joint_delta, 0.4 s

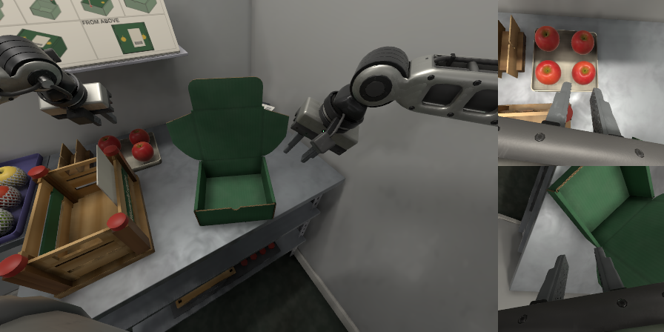R joints 98 32 -96 105 91 -62 80, 460 -20 209, 21 37 -90, 6 92 39, 36. L joints 113 88 -110 111 -117 72 57, 459 483 227, 50 29 -82, 49 -87 0, 27. Torso joints 474. Base. Head 13 46. Camera 119 17 498, 68 15 -72, 22 -98 0

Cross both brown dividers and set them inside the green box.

R445497565463595556495497 L465566501437523484450500 B500500500
